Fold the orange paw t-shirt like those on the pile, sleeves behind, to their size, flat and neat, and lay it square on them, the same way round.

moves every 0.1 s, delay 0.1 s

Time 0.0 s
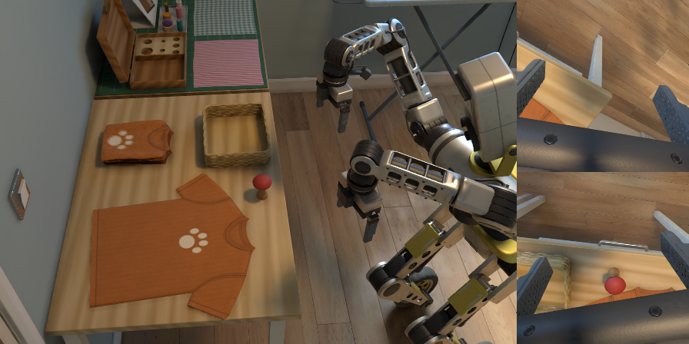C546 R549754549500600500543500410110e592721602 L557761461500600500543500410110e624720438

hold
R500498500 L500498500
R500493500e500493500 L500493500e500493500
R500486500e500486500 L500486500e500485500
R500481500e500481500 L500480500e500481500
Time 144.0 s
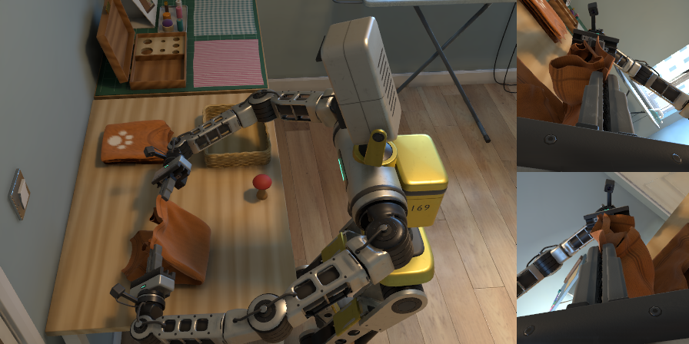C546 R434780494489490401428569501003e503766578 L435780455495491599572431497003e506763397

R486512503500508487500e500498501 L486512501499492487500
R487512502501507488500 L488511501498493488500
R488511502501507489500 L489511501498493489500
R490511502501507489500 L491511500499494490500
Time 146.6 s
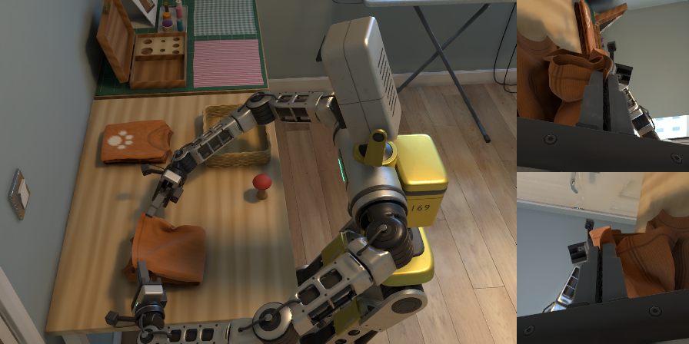C546 R425790486465503406466593515003e502766575 L426788448471502596535407512003e510763392

R499500493500500496500 L500500494500499496500
R499501495500501496500 L500500495500499496500
R499501497500501496500 L499500497500499496500
R498504499500501496500 L499501500500499496500
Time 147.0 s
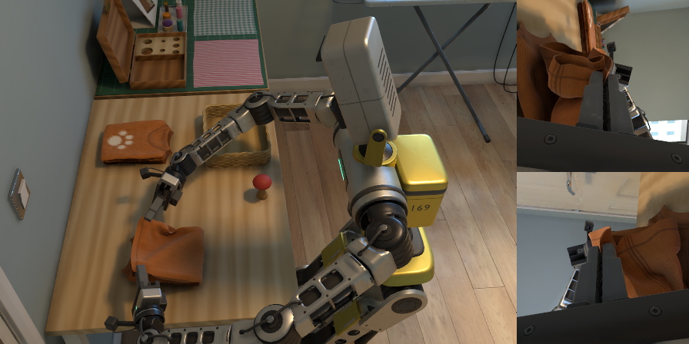C546 R424789483465505406472595515003e500765574 L426788445470503595529405513003e510762390

R497508500501501495500 L499502501500499497500
R497510500502501494500 L499502501500499497500
R497510500502501495500 L499503501500499496500
R497509501502501495500 L499502502500499497500
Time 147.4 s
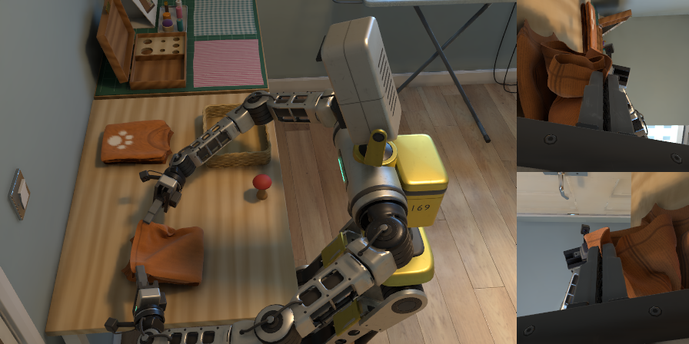C546 R423792483464509407479596517003e499764573 L425789445469505595524404513003e510762390

R497507503502501496500 L499502504500500498500
R496504506502501496500 L499503507500500498500
R496504510503501496500 L498503509500499498500
R496503512503502497500 L498503511500499498500
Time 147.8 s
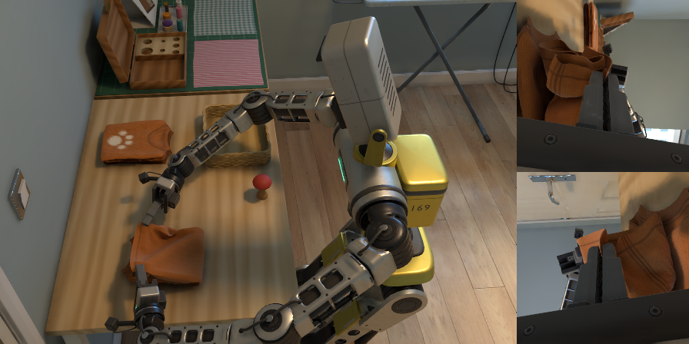C546 R422796484463514408486597520003e499763572 L425790447469506595520403513003e510762391

R497503513503502497500 L498502512500499498500
R497503512503501497500 L498502512500499498500
R497504511504500497500 L499502511500500498500
R496504510504501497500 L499502510500500498500
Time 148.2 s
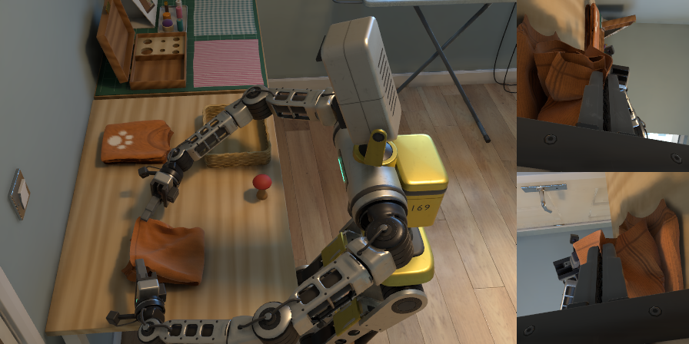C546 R420797490462520410491596525003e499760574 L424791452467507594517402513003e509762392

R496505509504501497500 L498502509499499499500e498497502
R497506508504501497500 L498502509499499499500e498496502
R498506507504501498500 L497501509
R498506507504501498500 L498501509500499499500
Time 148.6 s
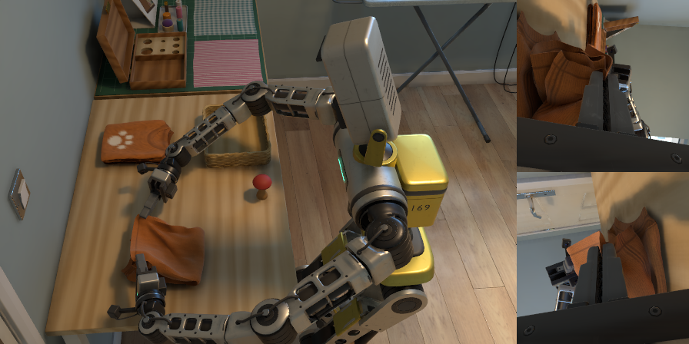C546 R419799494462527411496595531003e498757575 L423792456467509594515402514003e508762393

R497505507504501498500 L498501508
R498506506504501498500 L498502506499499498500
R498506505504500498500 L498503506
R498506505504500498500 L498503506499499499500
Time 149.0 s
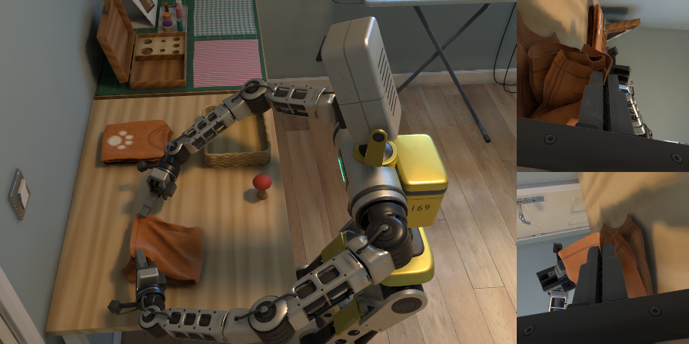C546 R418802497462533414499593537003e497755575 L422792460466510594513402515003e507762395

R498505504504501499500 L498504506499499498500
R498506504504501499500 L499504506499499498500
R498505503504501499500 L499504504499499499500
R499503502 L499503502
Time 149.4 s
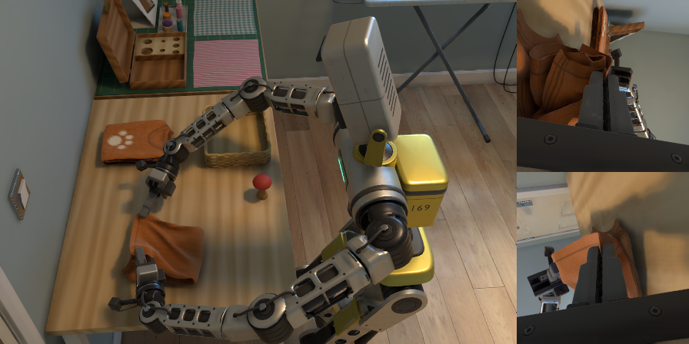C546 R417804499462539416501591542003e496753574 L421794463465512593510402516003e506762396

L499501501500500499500
L500500500
hold
hold
hold
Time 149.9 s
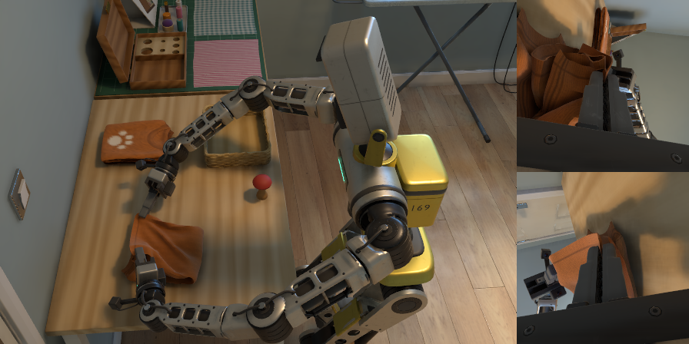C546 R416805499462541417502590544003e496752574 L421795463465512593509402517003e506762397

hold
L500501500
L500503500499500500500
R500501500 L500505501498500499500
L499507501498499498500
R501501500 L499507501498499498500
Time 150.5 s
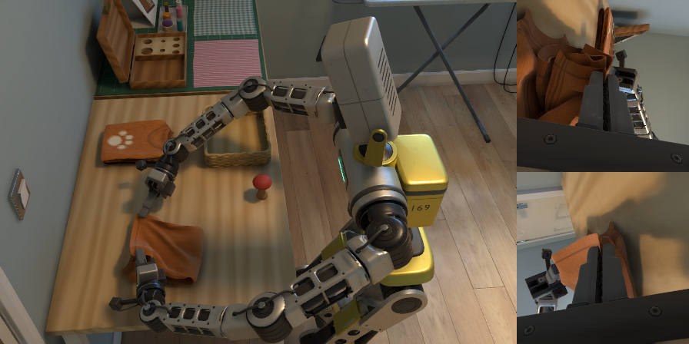C546 R416805499462541417502590544003e496752574 L421796463465514593508402518003e506762397

L500508501497500498500
L499508500497500498500
R500501500500500501500 L499507500497499498500
R501501499 L500506500496499498500
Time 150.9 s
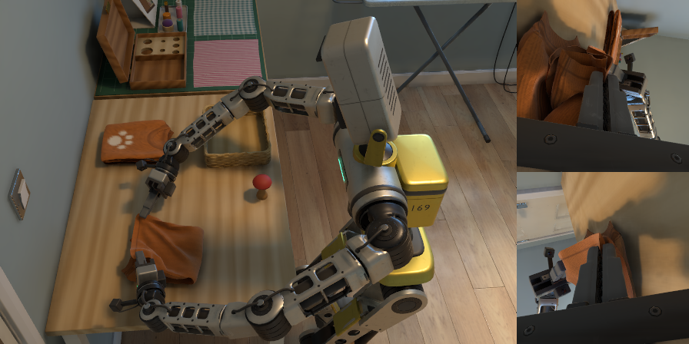C546 R417805499462541417501590544003e496752574 L421800463465519592505403522003e506762398

R501501499501500500500 L499505497495499499500
R501500499 L499505495494499499500
R501500497501500500500 L499504493494500499500
R501501497502500500500 L499503492495500499500
